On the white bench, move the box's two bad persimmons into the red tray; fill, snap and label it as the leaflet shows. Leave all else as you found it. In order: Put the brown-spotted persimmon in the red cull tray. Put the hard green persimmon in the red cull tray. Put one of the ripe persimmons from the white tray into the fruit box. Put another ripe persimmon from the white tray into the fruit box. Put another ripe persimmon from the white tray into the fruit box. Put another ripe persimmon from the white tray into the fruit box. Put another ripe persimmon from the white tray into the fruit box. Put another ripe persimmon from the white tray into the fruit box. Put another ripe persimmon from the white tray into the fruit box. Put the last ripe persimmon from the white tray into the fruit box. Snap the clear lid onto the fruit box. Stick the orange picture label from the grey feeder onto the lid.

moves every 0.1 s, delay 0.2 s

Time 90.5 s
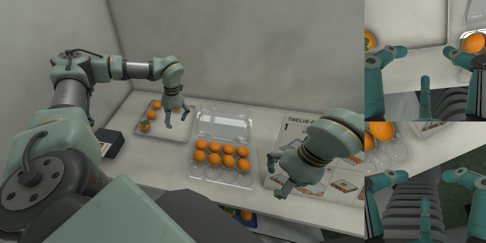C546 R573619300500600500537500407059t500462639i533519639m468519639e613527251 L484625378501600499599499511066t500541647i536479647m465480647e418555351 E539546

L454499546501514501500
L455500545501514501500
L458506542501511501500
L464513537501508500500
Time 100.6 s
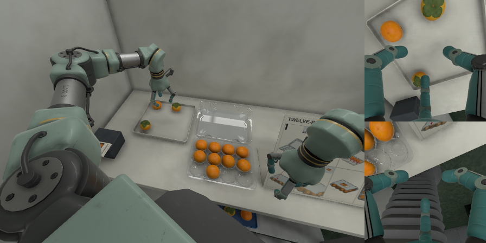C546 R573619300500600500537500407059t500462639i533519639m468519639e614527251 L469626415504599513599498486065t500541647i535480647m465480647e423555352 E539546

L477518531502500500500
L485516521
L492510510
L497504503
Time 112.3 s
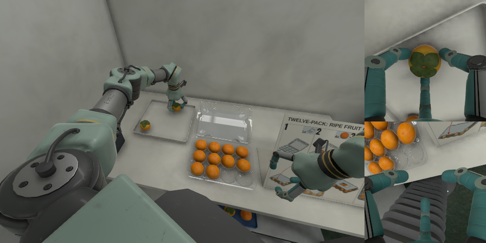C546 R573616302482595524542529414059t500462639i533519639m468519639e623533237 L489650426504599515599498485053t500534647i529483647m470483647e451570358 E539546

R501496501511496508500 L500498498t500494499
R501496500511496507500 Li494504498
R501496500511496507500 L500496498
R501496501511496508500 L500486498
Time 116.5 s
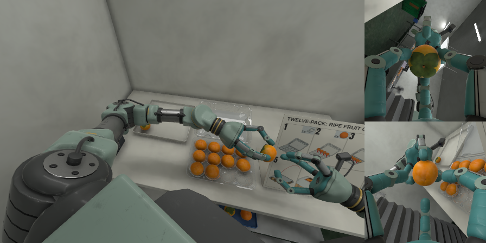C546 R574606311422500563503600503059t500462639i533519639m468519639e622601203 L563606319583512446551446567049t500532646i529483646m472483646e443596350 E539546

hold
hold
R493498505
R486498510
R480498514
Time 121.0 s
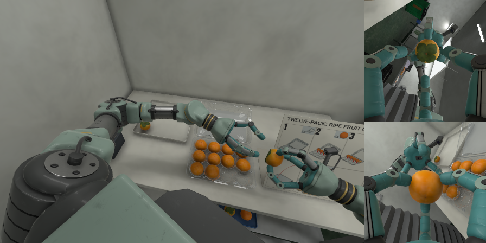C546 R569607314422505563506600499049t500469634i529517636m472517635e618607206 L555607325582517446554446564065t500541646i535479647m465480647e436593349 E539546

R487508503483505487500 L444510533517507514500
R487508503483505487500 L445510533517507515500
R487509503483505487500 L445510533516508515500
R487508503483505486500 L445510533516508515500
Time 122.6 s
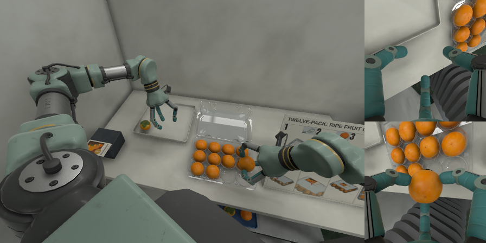C546 R553624318468588536547547426049t500468634i529515636m471516636e621566247 L476626372526593473596473501065t500541646i535479647m465480647e407562344 E539546

R487510504484505486500 L455509525514506512500
R487509504485505487500 L462508521512505511500
R489508503486504489500 L467506518510504510500
R490506502488503491500i496498498 L477504512507503507500
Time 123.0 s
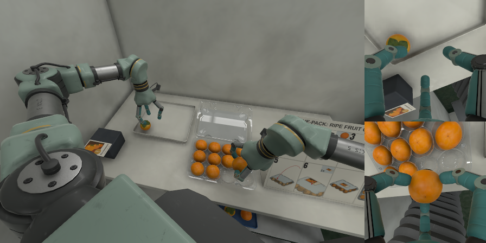C546 R549629319485597518548523416049t500468634i529515636m471516636e610559263 L458630383509599490599490490065t500541646i535479647m465480647e402561340 E539546

R492505501490503492500
R495503500493502495500 L497499501502501501500
R497501500497501497500
hold
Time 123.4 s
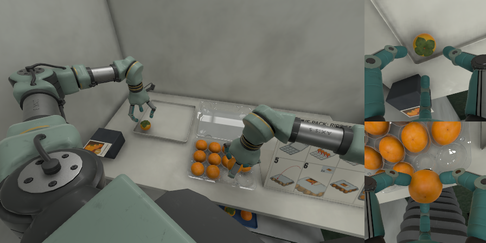C546 R545632320498600501545502411049t500468634i529515636m471515636e597556274 L449633389500600499599500486065t500541646i535479647m465480647e401561339 E539546

hold
L500498498
hold
hold
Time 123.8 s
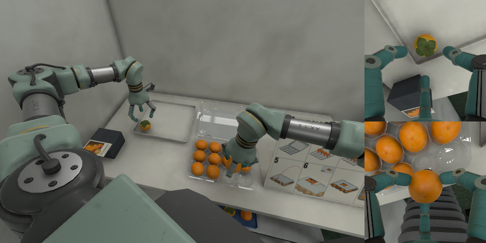C546 R545633321500600500545500411049t500468634i529515636m471515636e596555275 L449633389500600500599500485065t500541646i535479647m465480647e401561339 E539546

R500498498
R501498497 L501498498
hold
hold
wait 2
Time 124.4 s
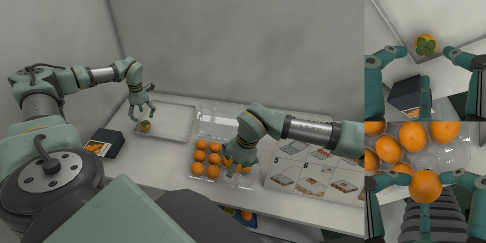C546 R545632320500600500545500411049t500468634i529515636m471515636e597555275 L449632389500600500599500485065t500541646i535479647m465480647e400561339 E539546

R500513499500501500500 L500511498
R501528499 L501524498t500497500i498502500m502501500
R501541499 L501535498i496503499m505503499
R501542499 L501538499t500498500i498501500m502501500e510509507
R500535498 L500533499501500500500t500497499i496502499m504503499
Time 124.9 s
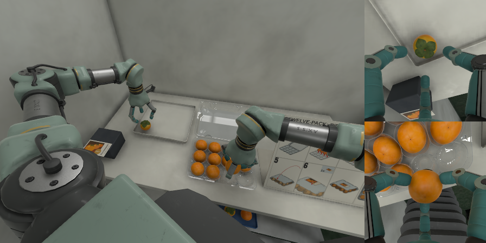C546 R545637321500600500545500411049t500468634i529515636m471515636e596558275 L449636389500600500599500485065t500540646i535480647m465480647e401561339 E539546

R500525498i497499499m503498499 L500524498t500496500i497501500m503502500
R500513498t500501500i499500500m501499500 L499513498t500495500i496502500m504503500
Rt500499501i501500501m499500501 Li497502501m504502501
R500498499t500497503i502501503m498501503 Lt500496500i501500500m500499500
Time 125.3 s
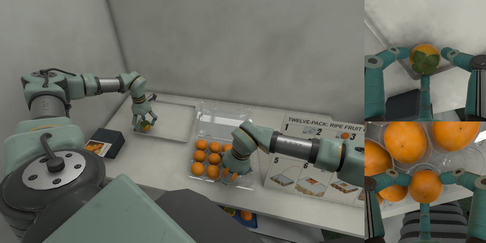C546 R545650320500600500544500410049t500468634i529515636m471515636e595567275 L449648389500600500599500485056t500536646i531482646m469482646e403564340 E539546

R500495499t500497504i503501505m497502505 Lt500499500i498501500m502501500
R500488499t500497504i502501503 Lt500496499i493503498m506504498
R500481499 Lt500496499i492504498m508505498
R500470499t500498502 Lt500494499i492505498
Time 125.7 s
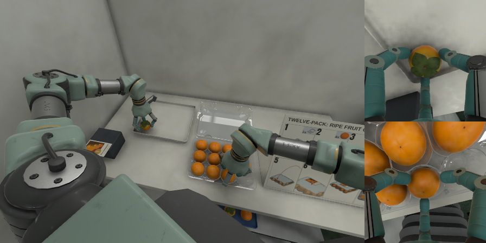C546 R545651321500600500544500410054t500465638i532517640m469516639e595568276 L449650389500600500599500485053t500533647i531482647m470483647e404565341 E539546

R500462497500500501500t500499500i500501499m500501498 Lm508504498
R503456494502502505500t500498500
R506456491503503509500 L500497498i493504498
R509464487505505513500i501501500m499501500 L501488498
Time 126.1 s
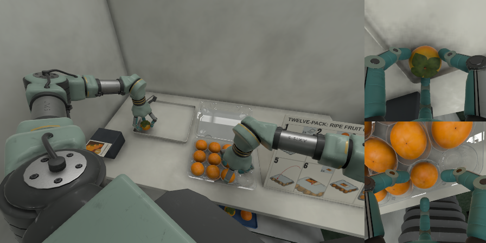C546 R545642321500600500544500410057t500464640i532517640m468518641e596562275 L449650389500600500599500485050t500532647i529483646m471484647e404565341 E539546

R510472486505505515500 L501476498
R510480484506506517500 L503460498500500499500
R509484485506506517500 L506450495499500498500
R509488484506506517500 L516448488497501494500
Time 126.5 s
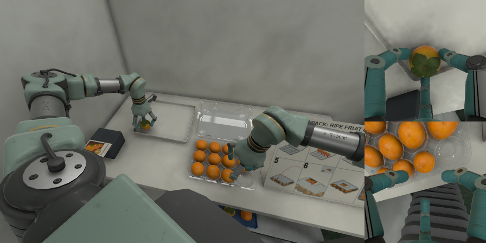C546 R547629317487599505539510409059t500462639i532518639m467518640e606558267 L449647389500600500599500485050t500532647i529483646m472484647e403564340 E539546

R509490485506505516500 L528454480495503490500
R510491485506505516500 L540467474493504485500
R510491486506506516500 L548478470492505482500
R510491487506506517500 L551485467491505481500
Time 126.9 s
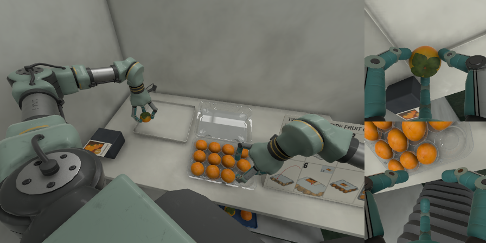C546 R550625313468594514529524408059t500462639i533518639m467519640e617564253 L454631386506600498599494484050t500532647i529483646m472484647e400560339 E539546

R510491488506506517500 L552488466491505480500
R510491489506505517500 L552488466490505480500
R510491490506505517500 L552489466490505480500
R511491492506505517500 L552489467491505480500
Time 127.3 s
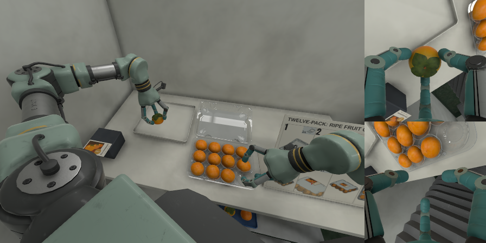C546 R553622309451584523517536408059t500462639i533518639m467519640e624572239 L472624375527595487593471480050t500532647i529483646m472484647e400560339 E539546

R512491493506506517500 L553489467491505480500
R513491494506506517500 L553489467491505480500e514507510
R513491495506506516500 L553489466491505480500
R513491496506506516500 L552489466491505480500
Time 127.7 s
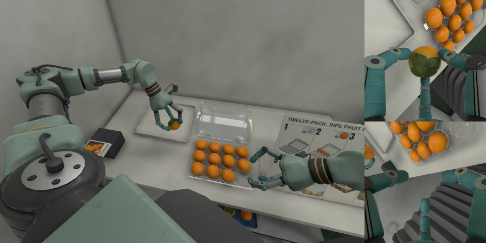C546 R556618307437571533503544410059t500462639i533518639m467519640e628580226 L491621364547584474582447479050t500532647i529483646m472484647e403562341 E539546

R513491497506506517500 L552489466491505480500
R513492499506505517500 L552490467491505480500
R513492500506505517500 L553490466491505480500
R514492501506506516500 L553490466491505480500t500495498i493503498m506505498
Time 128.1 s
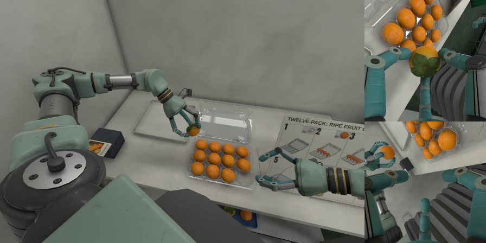C546 R560615306427555542487549414059t500462639i533518639m467519640e628586216 L510617352564567462566427481050t500532647i529483646m472484647e409566345 E539546

R515491502507506516500 L553490466491505480500
R514491503507506517500 L553490466491505480500
R514492503506506517500 L553490466491505480500
R514492503506506517500 L553490466491505480500
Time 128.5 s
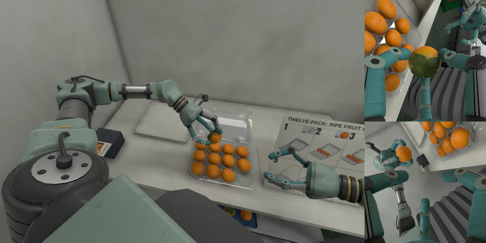C546 R565612307421536550472551419059t500462639i533518639m467519640e626594208 L529613340574546451546412487050t500532646i529482646m472484647e418575349 E539546

R513492503506505516500 L552490467491504481500
R512492503506505515500 L547491470492504483500e544539497
R511493502505505513500 L541492474493503484500e541535494
R508494501504504510500 L535493478494503487500
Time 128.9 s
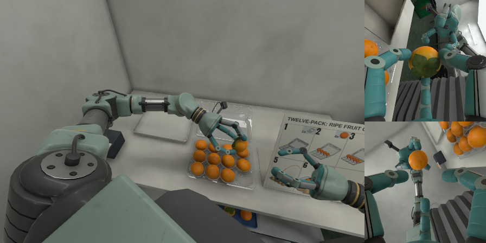C546 R571608309420514558454549426059t500462639i533518639m467519640e621604204 L550609327579519442520402496050t500532646i529482646m472484647e436592350 E539546

R506495501503503508500 L529494481495502489500i494505499m507504498
L518496487497502493500
L508497493
hold
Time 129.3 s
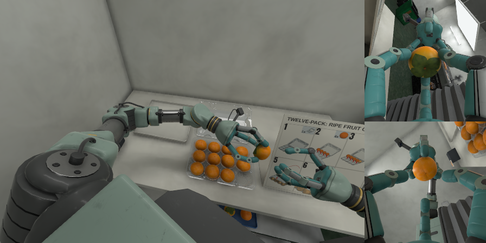C546 R573606310422502562446547430059t500462639i533518639m467519640e618607203 L561607320579504438506400502050t500532646i529482646m472484647e445600348 E539546

hold
hold
hold
hold
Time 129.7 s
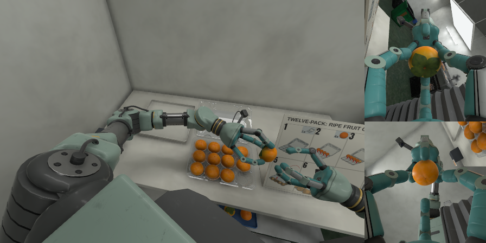C546 R574606311422500563444546431059t500462639i533518639m467519640e618608203 L563606319578500438503400503050t500532646i529483647m472484647e447602347 E539546

L499499500
R499499500
hold
L499499499
hold
R499498499
hold
R495498502
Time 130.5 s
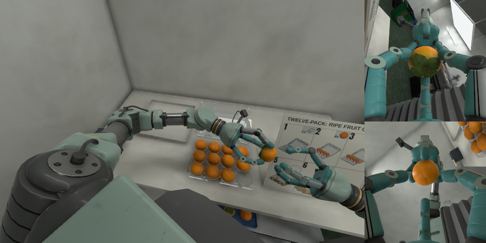C546 R574606311422500563444546431059t500462639i533518639m467519640e618608203 L563607319578501438503400503050t500532646i529483647m472484647e447602347 E539546

R489499507
R483499512
R480499514
R480499514
R483499512501500500500
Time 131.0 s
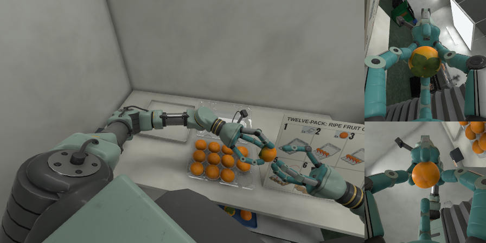C546 R571606313422500563445546431059t500462639i533518639m467519640e617609205 L563607319578501438503400503050t500532646i529483647m472484647e447602347 E539546

R487499508
hold
hold
R499498499
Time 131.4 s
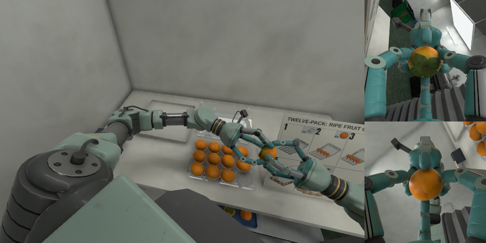C546 R565606318422500562445546431059t500462639i533518639m467519640e615611210 L563607319578501438503400503050t500532646i529483647m472484647e447602347 E539546

Rt500504496i496498494m504498494
Rt500505493
Rt500505494i496498494m504498494
Rt500502497i500500501m504498497
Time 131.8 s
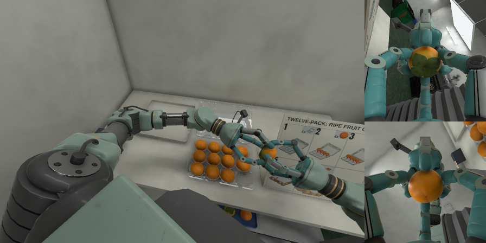C546 R564606318422500562445546431052t500466636i530517635m470517636e615611211 L563607319578501438503400503050t500532646i529483647m472484647e447602347 E539546

Rm504498499
Rt500497504m504498499
Rt500498504i497498498m501499499
Rt500501502i493496496m503498498
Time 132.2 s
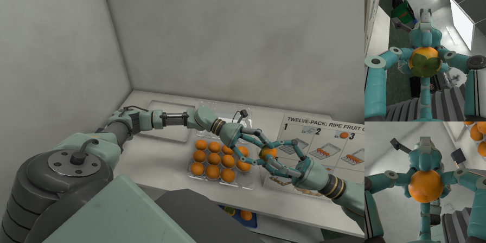C546 R564606318422500562445546431050t500467633i530517636m473516633e615611211 L563607319578501438503400503050t500532646i529483647m472484647e447602347 E539546

Rt500503500m503498498 Lt500498500i496502499m503502499
Rt500505498i493496496m505497498 Lt500499500i500499500m500499500
Rt500504497 L499499499t500502500i501499500m499499500
Lt500503500i502498500m498499500
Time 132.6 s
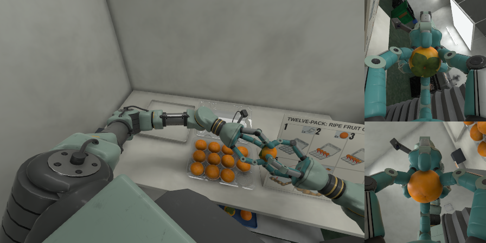C546 R564606318422500562445546431048t500466637i528516634m474515632e615611211 L563607319578501438503400503051t500533647i530483647m471484647e447602347 E539546

Ri494497497 Lt500504500i503498500m497498500
Rm505498498 Lt500506500i505497500m494497500
Rt500503499 Lt500506500
Li503499500
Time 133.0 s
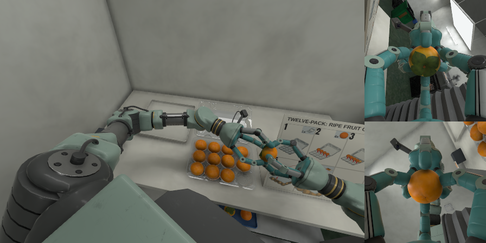C546 R564606318422500562445546431047t500467635i528515633m474515632e615611211 L563607319578501438503400503058t500537647i533481647m468482647e447602347 E539546

hold
hold
R504499495 L494499503
R513499488500500499500 L486499509501499501500
R517501482498499496500 L477500516502498505500
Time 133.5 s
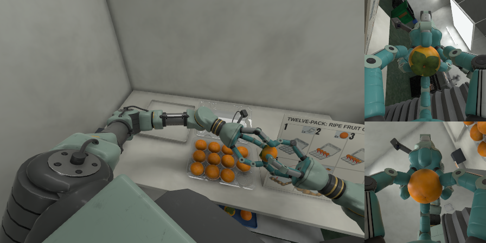C546 R564606318422500562445546431047t500467635i528515633m474515632e615611211 L563607319578501438503400503066t500541646i536480647m465480647e447602347 E539546

R514504479495497490500 L472500520505497511500
R507507480493495484500 L472501520507496516500
R500508484491495480500 L474502519509495519500
R495509488490495479500 L476503517510495520500
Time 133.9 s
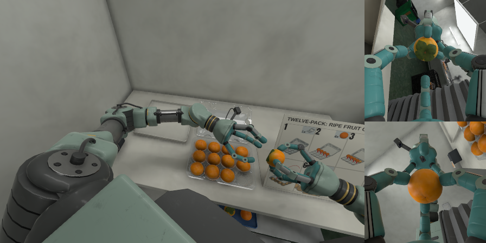C546 R569607313421505561448547429047t500467635i528515633m474515632e618607206 L557607324579506439509400501066t500541646i536480647m465480647e440598348 E539546

R492509490490495479500 L477503517510495521500
R491510491490494479500 L478503516510495521500
R491510491490494479500i494498498m506497497 L478502515510494521500
R491509493490494478500 L478502515510494521500
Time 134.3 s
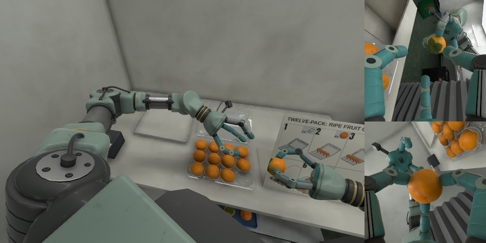C546 R568612309422530555464550421047t500467635i528515633m474515632e625596206 L548609331578531446532406491066t500541646i536480647m465480647e433583352 E539546

R491509495491495478500 L478502515510494521500
R492509498491495478500 L479503515509495521500
R492510500490495479500 L479503515509495521500
R492509503490494479500 L480503515510495521500
